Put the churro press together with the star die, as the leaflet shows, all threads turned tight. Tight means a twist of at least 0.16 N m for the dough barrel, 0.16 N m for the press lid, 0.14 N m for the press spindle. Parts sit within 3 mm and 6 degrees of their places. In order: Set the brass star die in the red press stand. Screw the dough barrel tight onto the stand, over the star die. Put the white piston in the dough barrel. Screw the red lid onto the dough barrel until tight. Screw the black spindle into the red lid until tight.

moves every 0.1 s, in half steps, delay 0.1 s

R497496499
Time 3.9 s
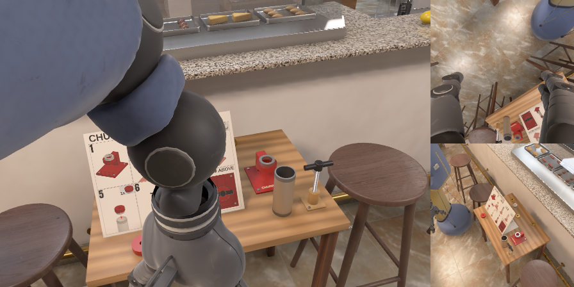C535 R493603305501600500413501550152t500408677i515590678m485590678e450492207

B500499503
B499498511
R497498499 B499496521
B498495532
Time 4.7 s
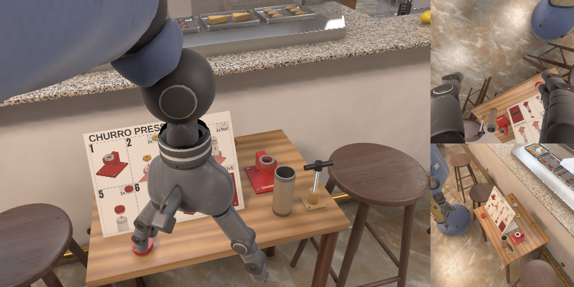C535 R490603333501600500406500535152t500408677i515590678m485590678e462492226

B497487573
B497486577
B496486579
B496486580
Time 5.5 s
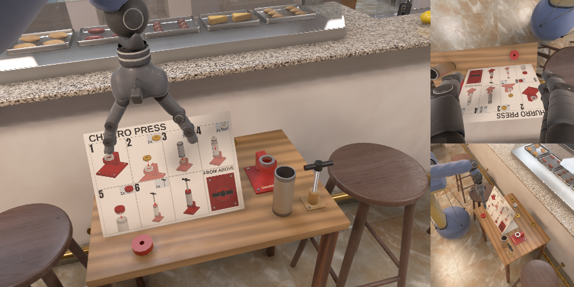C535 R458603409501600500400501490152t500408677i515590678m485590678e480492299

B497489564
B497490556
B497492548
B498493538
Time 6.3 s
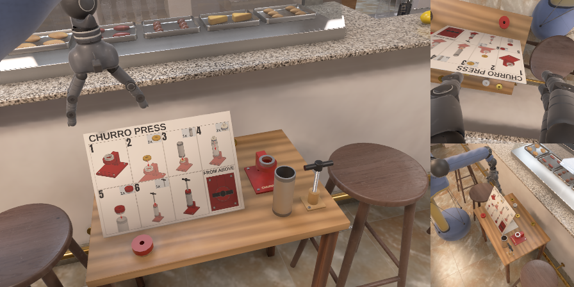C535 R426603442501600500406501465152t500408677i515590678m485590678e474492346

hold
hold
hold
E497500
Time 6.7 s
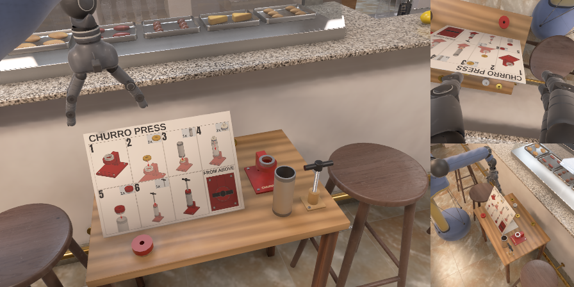C535 R426603442500600500406501465152t500408677i515590678m485590678e474492346

E482498
E455494
E422489
E391484
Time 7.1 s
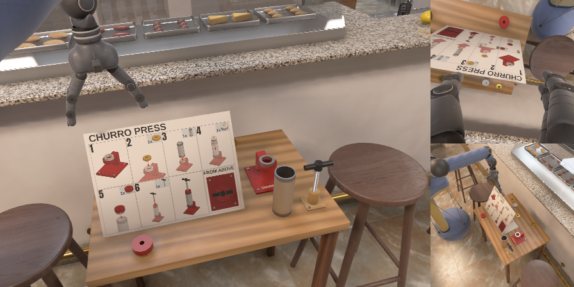C535 R426603442500600500406500465152t500408677i515590678m485590678e474492346

E367481
E354479
E352479
E363481
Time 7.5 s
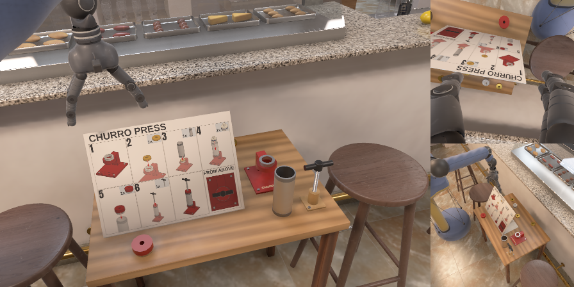C535 R426603442500600500406500465152t500408677i515590678m485590678e474492346

E386484
E418489
E453494
hold
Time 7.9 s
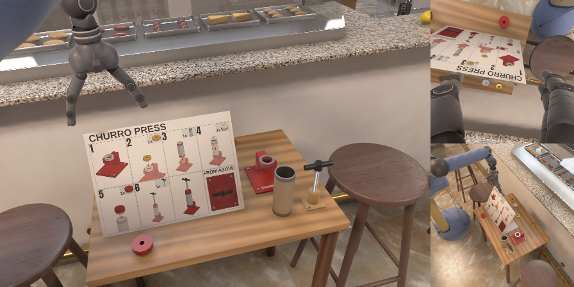C535 R426603442500600500406501465152t500408677i515590678m485590678e474492346

hold
hold
hold
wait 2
R493504520500498500500t500506500i500494500m500494500e474474521
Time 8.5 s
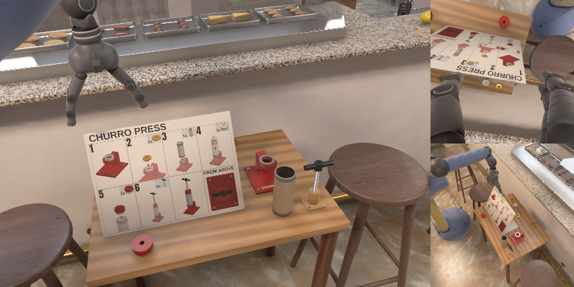C535 R426603442500600500406501465152t500408677i515590678m485590678e474492346

R484514543500494500500t500512500i500488500m500488500e459466547
R477522566500492500500t500511500i500489500m500489500e464486570
R475528576500490500500t500509499i500490499m500490499
R475532582503488500500t500507499i500490499m500490499
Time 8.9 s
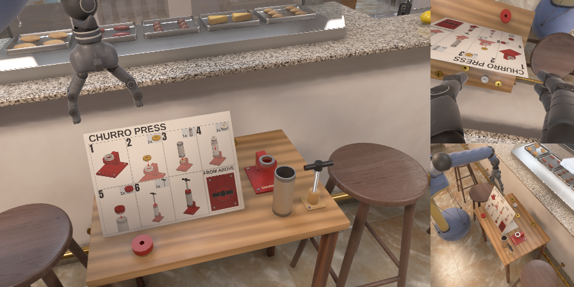C535 R423607453500600499408500461135t500420677i515578679m485578679e465487360

R475536582503488500500t500506500i500489500m500489500
R474538581503490500500t500506500i500488500m500488500
R475544579503490500500t500507500i500488500m500488500
R476558575503488502500t500508500i500488500m500488500e461526584
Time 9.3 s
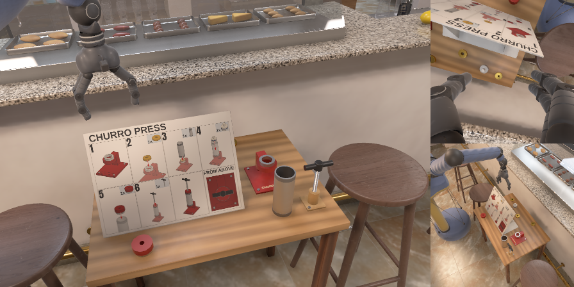C535 R418615469501600499411501454116t500427677i515566678m485566678e459488374

R478572571502486501500t500508500i500488500m500488500e454522583
R482588564503486500500t500508500i500488500m500488500e459534584
R484602553504486501500t500509500i500489500m500489500e472552579
R489616537504486501500t500510500i500495500m500495500
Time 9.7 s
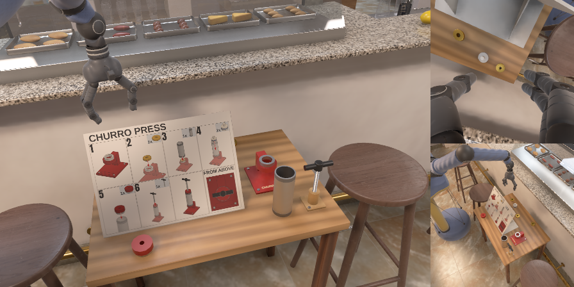C535 R413630485501600499416500446092t500437677i515551678m485551678e448492392

R495626524504484501500t500510500i500496500m500496500
R496632509503484502500t500510500i500498500m500498500
R499630502502484501500t500501500
R500608497503488500500t500507499i500493499m500493499
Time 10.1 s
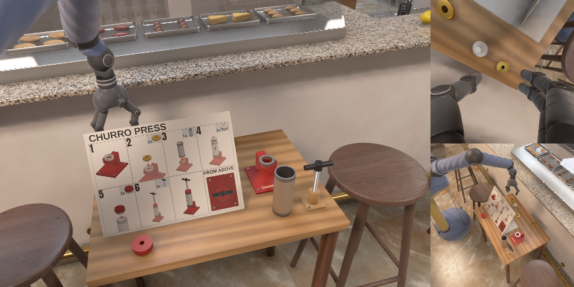C535 R411661492500600499424500435072t500450677i515545678m485545678e443509410

R501578496504492501500t500504500i500499500m500499500
R501542496t500508499i500496499m500495499
R501512496502498501500t500501500i500503500m500503500
R498498496
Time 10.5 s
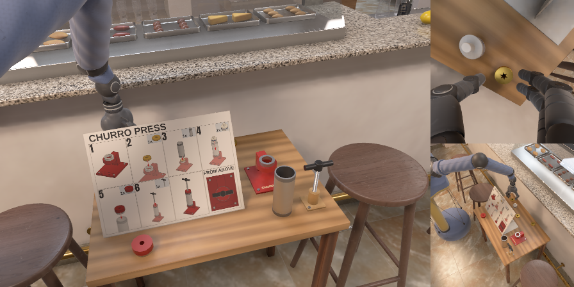C535 R412676492500600500427500432064t500455676i515541678m485541678e443515413

Ri500503501
hold
hold
R500496497
R498494496
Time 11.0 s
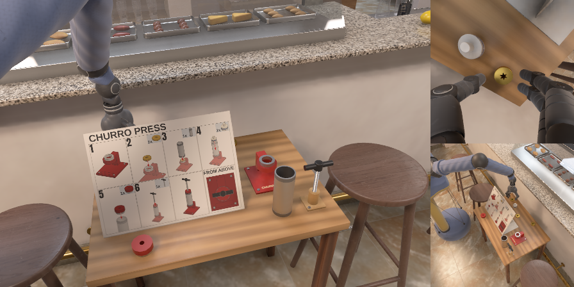C535 R411676492500600500427500431066t500455676i515544678m485544678e443516413

hold
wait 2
R498496499
R494498501t500507499i500494499m500495500
R492502501t500504501i500496500m500496501
